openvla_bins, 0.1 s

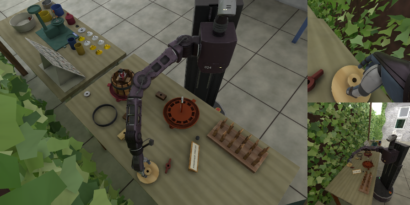R -33 334 1019, 42 56 71, -23 82 -51, 36, tips 13 6 105, 13 73 106, 5 36 63, -8 34 56, -18 33 50. Base. Camera 1082, -7 -55 -83

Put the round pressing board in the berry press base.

128 128 128 128 128 128 115 128 128 128 128 128 128 128 128 128 128 128 128 128 128 128 128 128 128
